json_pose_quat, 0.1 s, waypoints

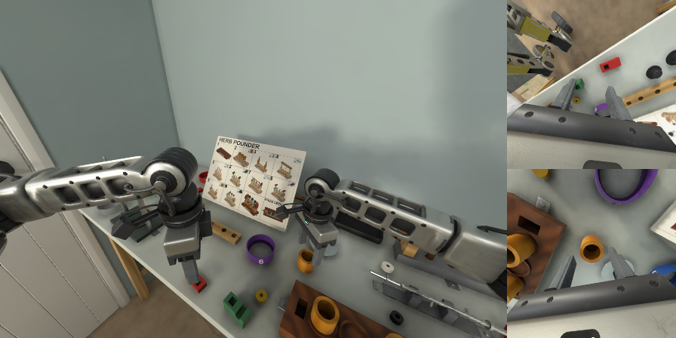R 478 -42 71, 0 0 -100, 87 49 0, 60. L 319 200 152, 0 0 -100, 87 49 0, 55. Base. Camera 129 24 476, 87 23 -44, 26 -97 0
{"right": {"position": [0.478, -0.042, 0.071], "rotation": [0.001, 0.506, 0.863, 0.000], "gripper": 0.060}, "left": {"position": [0.319, 0.200, 0.152], "rotation": [0.001, -0.505, -0.863, 0.001], "gripper": 0.055}, "base": [0.000, 0.000, 0.000]}

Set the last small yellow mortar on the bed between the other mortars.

{"right": {"position": [0.479, -0.042, 0.055], "rotation": [0.003, 0.502, 0.865, -0.001]}, "left": {"rotation": [0.000, -0.501, -0.865, 0.005]}}
